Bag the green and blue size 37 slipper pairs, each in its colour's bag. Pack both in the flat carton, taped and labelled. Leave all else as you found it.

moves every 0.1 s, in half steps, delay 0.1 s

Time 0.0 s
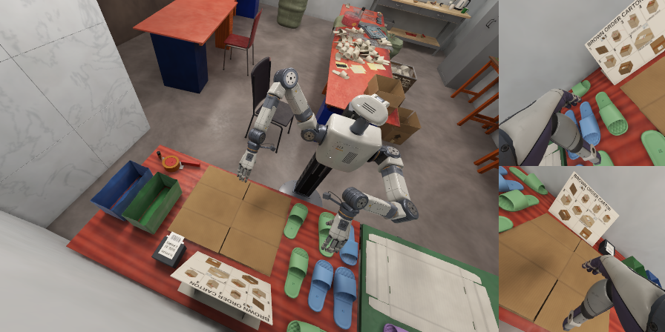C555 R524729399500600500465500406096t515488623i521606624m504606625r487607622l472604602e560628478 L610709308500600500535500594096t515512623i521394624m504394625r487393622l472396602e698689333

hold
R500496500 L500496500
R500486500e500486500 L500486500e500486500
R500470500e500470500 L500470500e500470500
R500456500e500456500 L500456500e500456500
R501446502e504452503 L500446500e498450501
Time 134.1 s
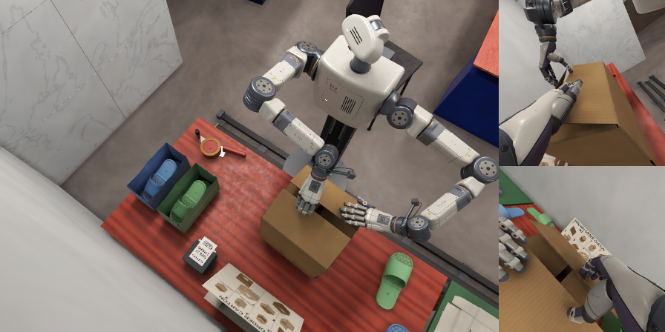C566 R557817355500600500459500409070t515504624i522590626m504588626r487590622l472592608e506755435 L609831343471595512587531463027t555396575i527357597m504351607r482359602l460377585e706791375

R464434507498502501500m500501499 L494412466
R439464527494504502500 L481416442
R418500543491506505500e439492558 L470424426m500499499
R404522554491508505500e430500569 L462426414
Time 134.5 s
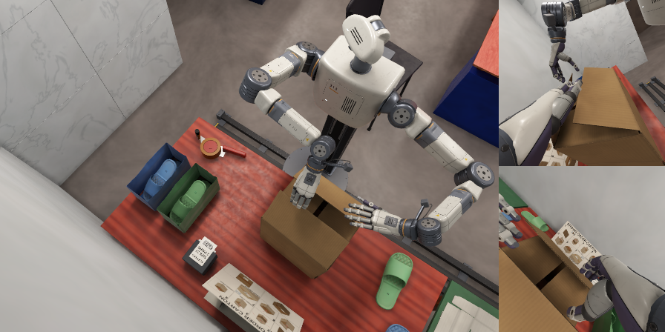C566 R546809360498600496457496410070t515505625i522590626m504589625r487590622l472592608e499752443 L606814333471595512587532463029t555396575i527357597m504347602r483358602l460377585e696799367

R401526554491508505500e433506572 L461428412
R404526554491506505500e435514575 L465428411
R405526556490506506500e438516581 L467432417
R408524556491508505500 L480454446
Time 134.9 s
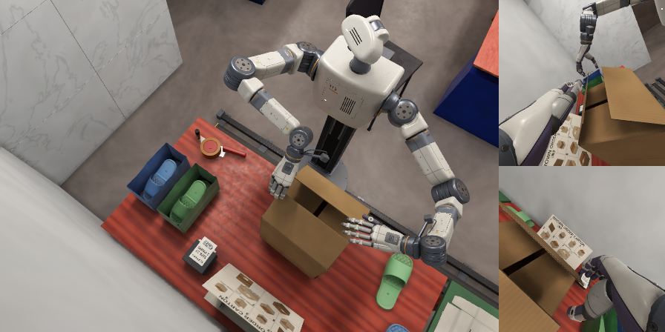C566 R527814370494599490453488413070t515505625i522590626m504589625r487590622l472592608e486754458 L599800315471595513587532463030t555396575i527357597m504347602r483358602l460377585e675800354

R407524557491508505500
R408524556492508507500
R408524556491506508500e460524588
R407524555491508508500e464526590
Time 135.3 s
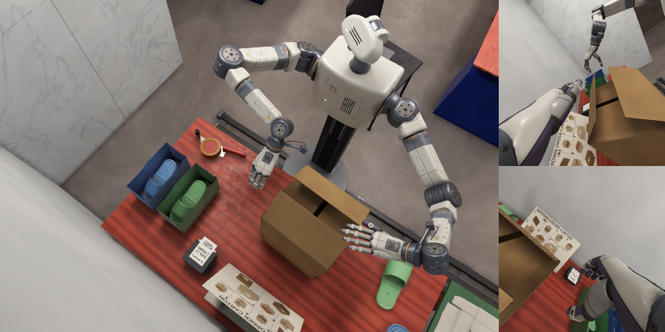C566 R508818381489598484449481416070t515505625i522590626m504589625r487590622l472592608e476759475 L598797313471595512587531463030t555396575i527357597m504347602r483358602l460377585e671798353

R404524554491508505500e468532594
R404524554491508505500e474534595
R405526556491506505500e481536596
R405526556491506505500e488534596
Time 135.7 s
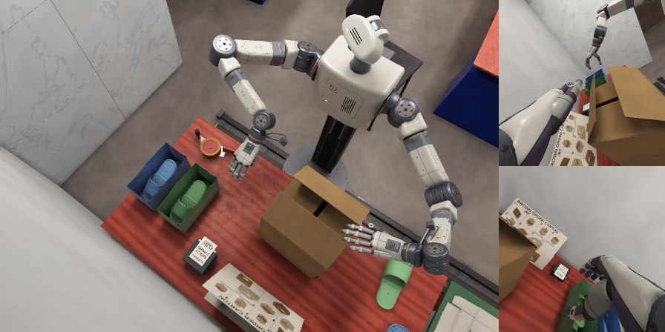C566 R489823392485596478446474420070t515505625i522590626m504589625r487590622l472592608e470766494 L598797313471595512587531463030t555396575i527357597m504347602r483358602l460377585e671798353

R414522551491506505500 L500500500
R444514533
R476506515
R497500500
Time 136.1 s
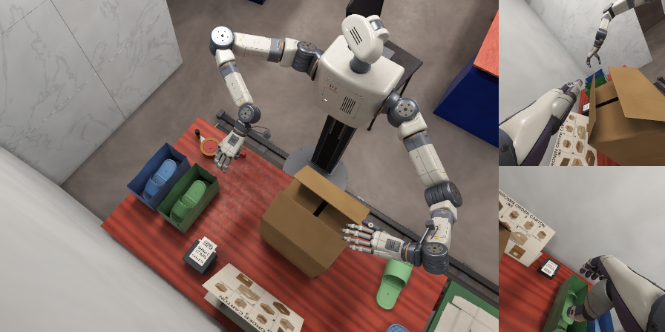C566 R477826399482595475444469423070t515505625i522590626m504589625r487590622l472592608e469770506 L598797313471595512587531463030t555396575i527357597m504347602r483358601l460377585e671798353

R502500496500502500500
hold
hold
hold
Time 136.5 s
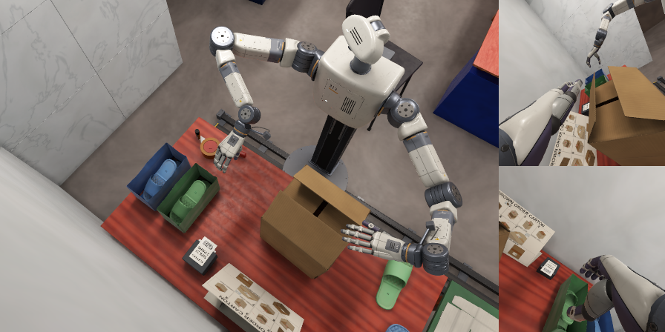C566 R477826398482595475444469423070t515505625i522590626m504589625r487590622l472592608e469770506 L598797312471595512587531463030t555396575i527357597m504347602r482358601l460377585e671798353

hold
L500500500
R500498500 L501498502
L500498503
hold
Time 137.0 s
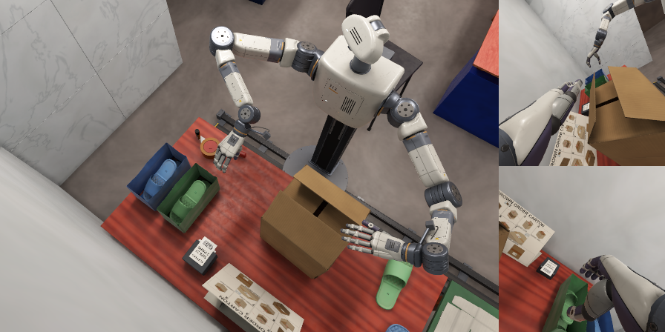C566 R477826398482595475444469423070t515505625i522590626m504589625r487590622l472592608e469770506 L598797313471595512587531463030t555396575i527357597m504347602r482358601l460377585e671798353

hold
hold
hold
Lt504502500i500501502
Lt519519511i498509510m500506506r500499498
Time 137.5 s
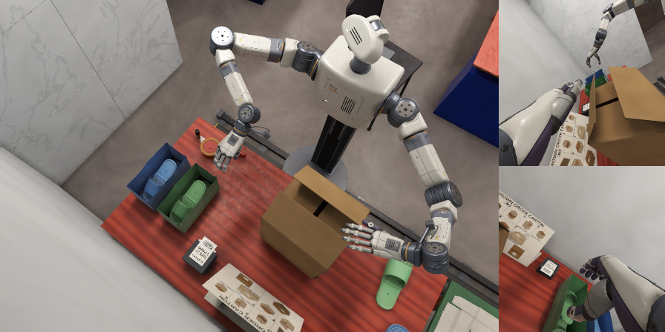C566 R477826399482595475444469423070t515505625i522590626m504589625r487590622l472592608e469770506 L598797313471595512587531463030t556397575i527357597m504347602r482358601l460377585e671798353

Lt522547530i496522520m500517515r501505504l502503504
Lt500576544i495530522m500533520r503520514l505507508
Lt457591541i496528518m500532516r504526516l509513513
Lt445573523i498518509m500526509r504527513l509515513
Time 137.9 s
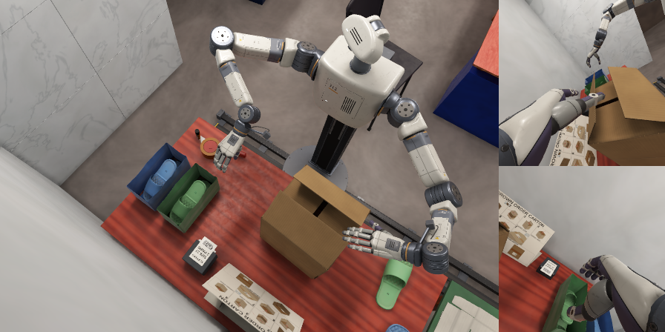C566 R477826399482595475444469423070t515505625i522590626m504589625r487590622l472592608e469770506 L598797313471595512587531463071t564467618i522386620m504377622r485376615l465384593e671798353

Lt456540507m500516504
Lt480521497m500510501r501508503l503507505
Lt489509497
Ll501501501
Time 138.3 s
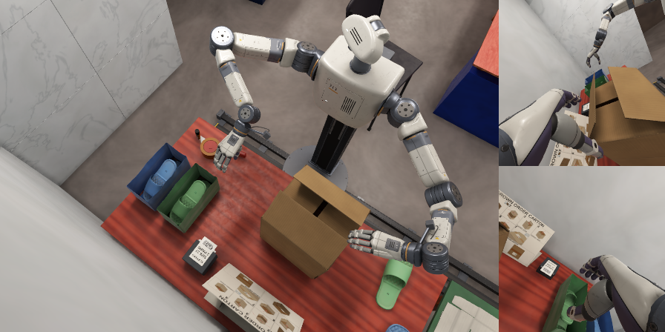C566 R477826399482595475444469423070t515505625i522590626m504589625r487590622l472592608e469770506 L598797313471595512587531463096t520511624i521393624m504394625r488392622l471395602e671798353

Lr500501500
Rt505502500i500503499m500501500
Rt530517499i501514497m500511501r500504500
Rt552543487i503534488m500532498r499519497l498505498
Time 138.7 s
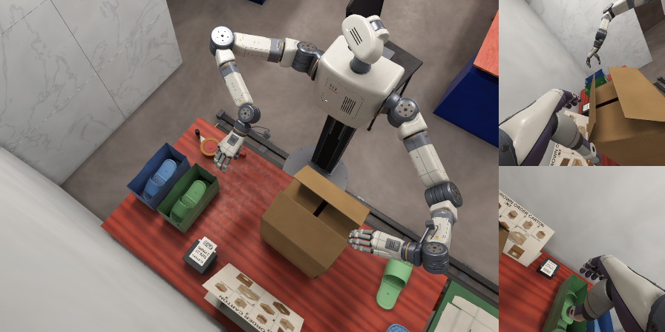C566 R477826399482595475444469423070t523508625i522594625m504592626r487591622l472592608e469770506 L598797313471595512587531463096t515513623i521394624m504394625r488393622l472396602e671798353

Rt552567469i504544478m500547490r497533492l493518490
Rt521577455i504534480m500546481r495546479l490525483
Rt491563459m500533479r496535479l489528477
Rt482536476i501509492l493517484
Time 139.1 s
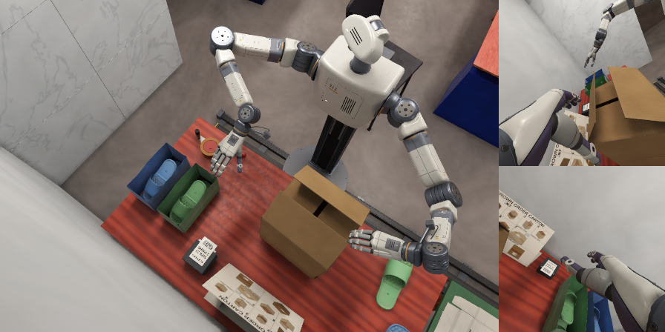C566 R477826399482595475444469423037t571589583i526637603m504645610r483637605l464614596e469770506 L598797313471595512587531463096t515513623i521394624m504394625r488393622l472396602e671798353

Rt490513491i501506493m501508492r499507492
Rt492504500r500503497l499504495
Rt496502500i500502497l499503497
hold
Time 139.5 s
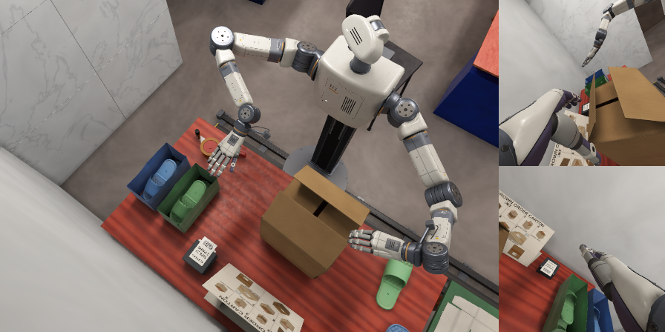C566 R477826399482595475444469423029t557603575i527641600m505653602r482645597l460622587e469770506 L598797313471595512587531463096t515513623i521394624m504394625r488393622l472396602e671798353

Ri500503497l500502497
hold
Ri500502497l500500499
Ri500502497
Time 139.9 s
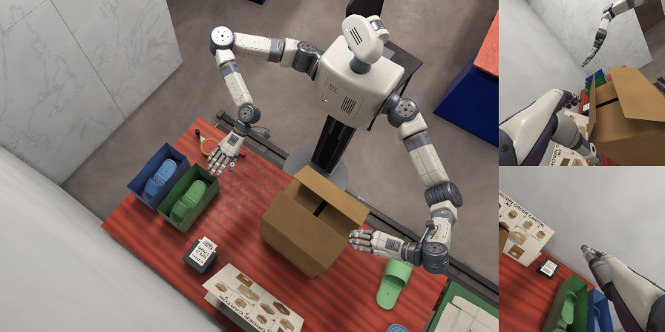C566 R477826399482595475444469423030t556604574i527644597m505653602r482645597l460623585e469770506 L598797313471595512587531463096t515513623i521394624m504394625r488393622l472396602e671798353

Ri500500499
hold
Ri500499501
hold
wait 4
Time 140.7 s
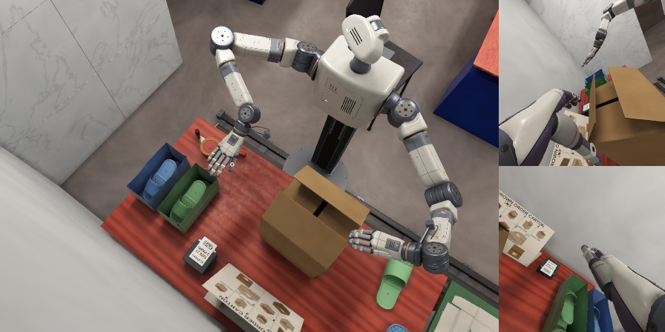C566 R477826399482595475444469423029t556604574i527643597m505653602r482645597l460623585e469770506 L598797313471595512587531463096t515513623i521394624m504394625r488393622l472396602e671798353

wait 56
B500496500
B501489500
B501481501
B500474501
R494502505 B500467501
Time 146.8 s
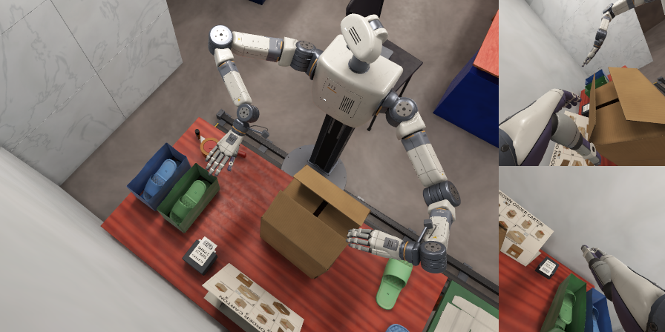C566 R474826401482595475444469423029t556604574i527643597m505653602r482645597l460623585e464770510 L595797315471595513587531463096t515513623i521394624m504394625r488393622l472396602e666798357

B501460501
B502453502
B501447502
B501442502
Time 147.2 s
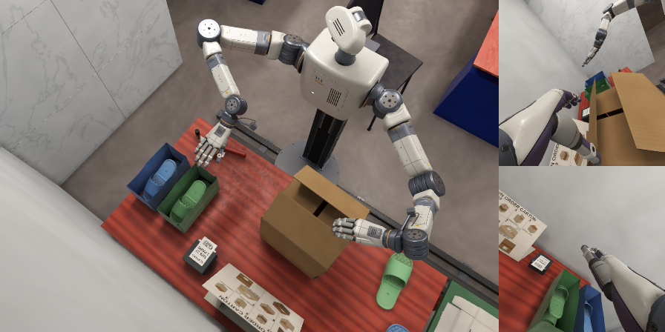C566 R458826412482595475444469423029t556604574i527643597m505653602r482645597l460623585e449770520 L579797327471595512588531463096t515513623i521394624m504394625r488393622l472396602e652798368

L497498503 B501437502
B501433502
B501430502
B501426502
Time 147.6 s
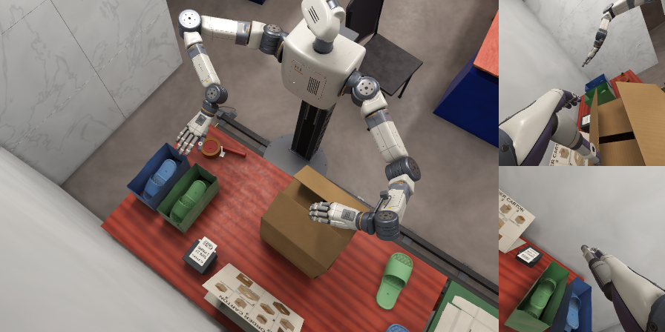C566 R436826427482595475445469423029t556604574i527643597m505653602r482645597l460623585e427770534 L558797343471595512588531464096t515513623i521394624m504394625r488393622l472396602e630798384

B501425502
B501423502
B501422503
B501423503
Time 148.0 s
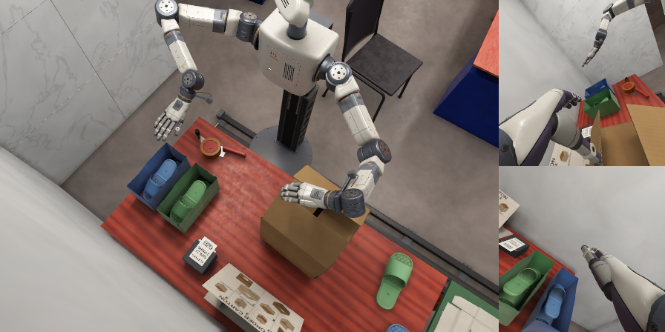C566 R411826444483595475445469422029t556604574i527643597m505653602r482645597l460623585e401770552 L533797361471595512588531464096t515513623i521394624m504394625r488393622l472396602e606798402

B500424503
B500427502
B500429502
B500431502
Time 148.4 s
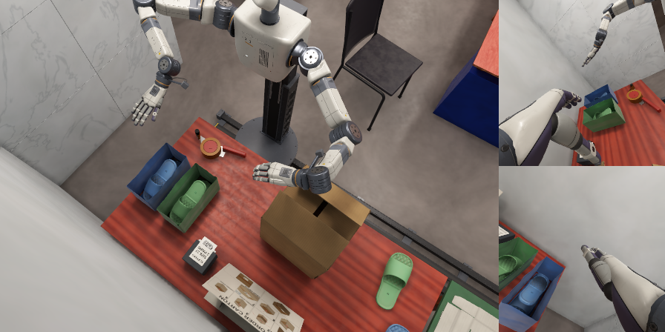C566 R390826460483595474445469422029t556604574i527643597m505653602r482645597l460623585e376770569 L512797377471595512588531465096t515513623i521394624m504394625r488393622l472396602e582798420

B500436502
B500439502
B500446502
B500452501
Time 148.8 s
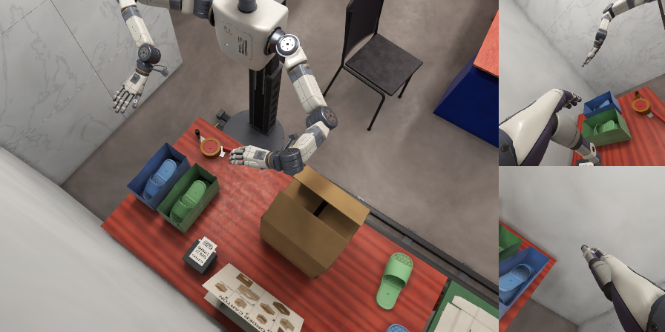C566 R366826476483595474446469422029t556604574i527643597m505653602r482645597l460623585e356770582 L490797394471595511589531465096t515513623i521394624m504394625r488393622l472396602e562798435

B499457501
B499464501
B500471501
B500478501
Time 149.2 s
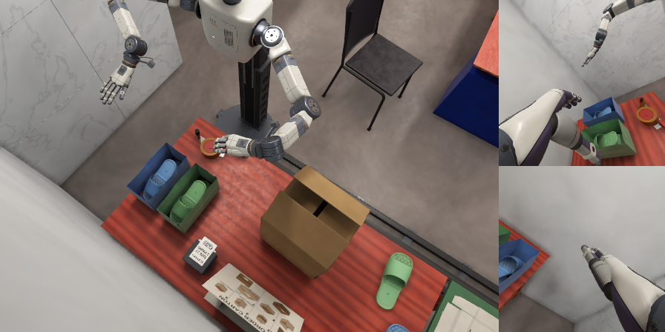C566 R355826484483595474446469422029t556604574i527643597m505653602r482645597l460623585e343770591 L479797402471595511589531466096t515513623i521394624m504394625r488393622l472396602e550798445

B500486501
B500493500
hold
hold
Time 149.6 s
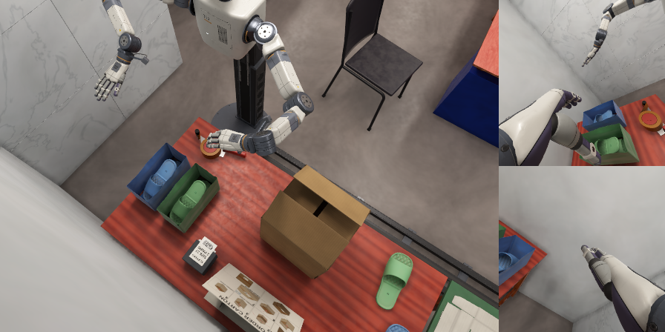C566 R351826486483595474446469421029t556604574i527643597m505653602r482645597l460623585e340770593 L475797405471595511589531466096t515513623i521394624m504394625r488393622l472396602e547798447

hold
hold
hold
hold
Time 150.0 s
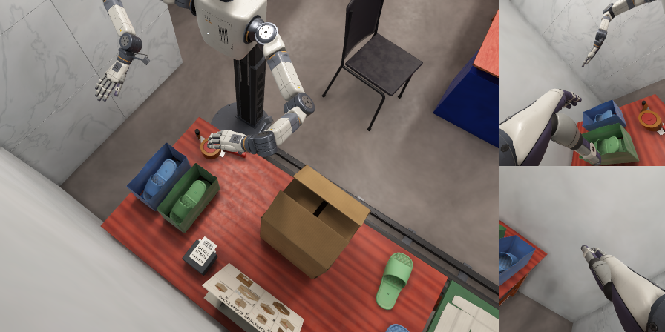C566 R352826486483595474446469421029t556604574i527643597m505653602r482645597l460623585e340770593 L475797404471595511589531466096t515513623i521394624m504394625r488393622l472396602e547798447

hold
hold
hold
hold
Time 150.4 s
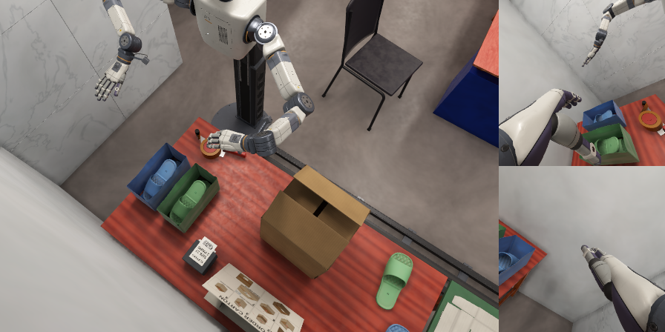C566 R352826486483595474446469421029t556604574i527643597m505653602r482645597l460623585e340770593 L475797405471595511589531466096t515513623i521394624m504394625r488393622l472396602e547798447

hold
hold
hold
hold
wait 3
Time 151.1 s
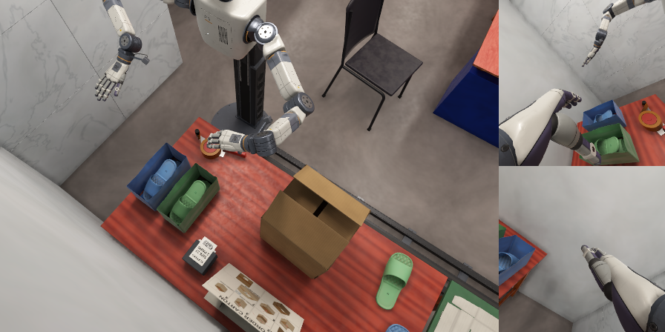C566 R352826486483595474446469421029t556604574i527643597m505653602r482645597l460623585e340770593 L475797405471595511589531466096t515513623i521394624m504394625r488393622l472396602e547798447

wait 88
L496536514507486502500t500493502i500505502m500505501r500503500l500502501
L494572529515474505500t500484502i500517502m500513501r500512500l501509505
L493594541521466506500m500513500l501508504
L496590544522466504500m500511500r500511500
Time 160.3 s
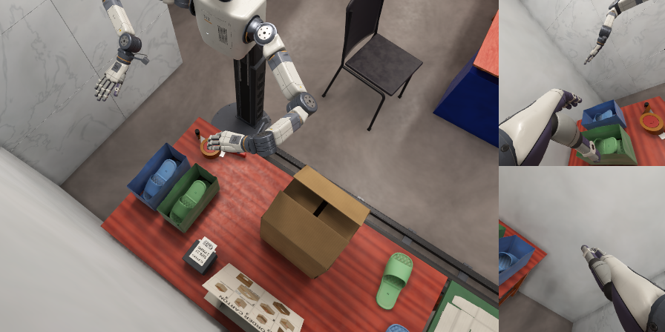C566 R351826486483595474446469421029t556604574i527643597m505653602r482645597l460623585e340770593 L474806408468594514591534478086t515504624i521405626m504402626r488401622l472401605e557803453

L494584551522466504500i500506499m500510500r500511500l500507503
L493580556522468504500i500503500m500505500r500504500l500507503
L500574558525470505500t499499498i500503500m500505500r500504500l500507502
L511570552527472506500t500502500i500503500r500503500
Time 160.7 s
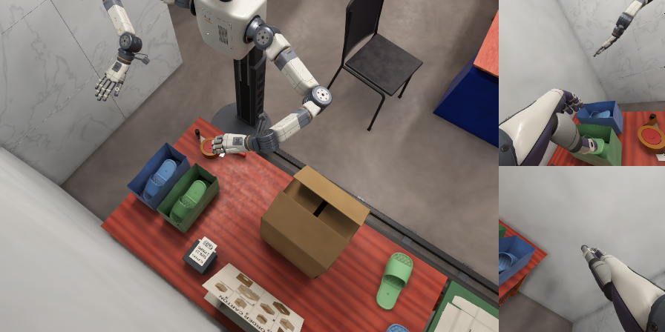C566 R352826486483595474446469421029t556604574i527643597m505653602r482645597l460623585e340770593 L473822419462590520592538505068t515496625i521413626m504413626r488411622l472409609e572803464

L519576537528472508500t500489500i500509499m500506499
L521586524528470508500t500497500i500501500m500501500
L519594513528470508500t500499499i500498500
L515596511525470507500t500502499
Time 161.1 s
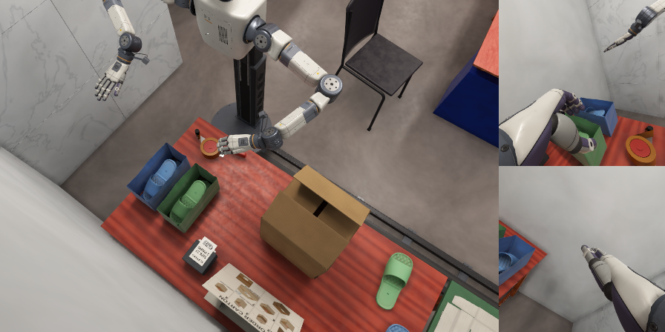C566 R352826486483595474446469421029t556604574i527643597m505653602r482645597l460623585e340770593 L476838426453583528587539530058t515490625i521418625m505416625r488414622l472412609e580796471

L515598511524470506500
L513596515525470505500t500499500
L510596518525470505500
L508596522524468503500
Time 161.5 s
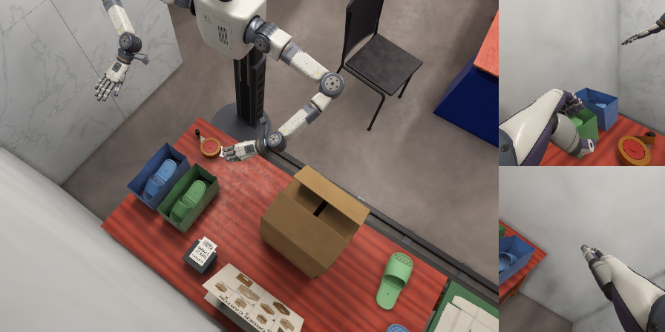C566 R352826486483595474446469421029t556604574i527643597m505653602r482645597l460623585e340770593 L478856429443576532577535554062t515492624i521415625m505415626r488414622l472412609e582800473

L505594524524468500500
L502588533524468500500
L497582542524470497500
L494576553524470495500
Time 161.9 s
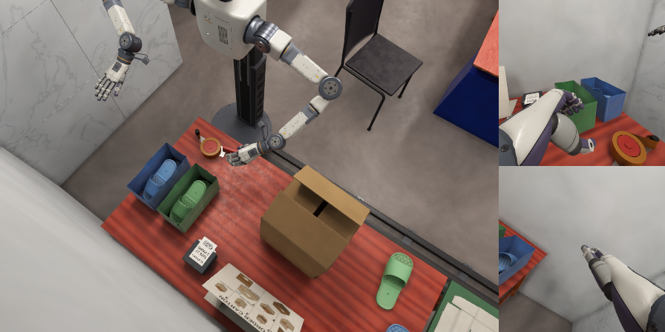C566 R352826486483595474446469421029t556604574i527643597m505653602r482645597l460623585e340770593 L478874434435570530562525574062t515492624i521415625m504415626r488414622l472412609e583809478

L484564567523470493500
L479556579522468489500
L472540593521470484500
L471526597517474483500e501524520
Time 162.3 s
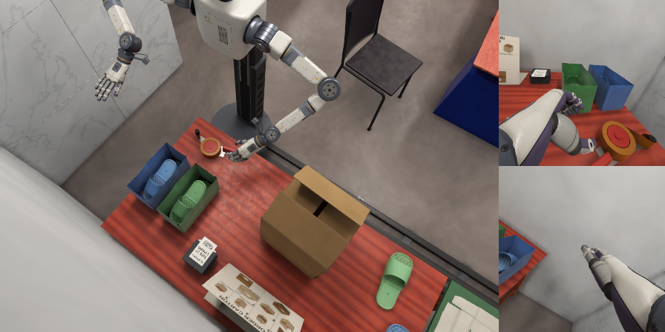C566 R352826486483595474446469421029t556604574i527643597m505653602r482645597l460623585e340770593 L475887448433569527546509589062t515492624i521415625m504415626r488414622l472412609e584817485

L480514568511484488500e498514510
Le498506501
hold
hold
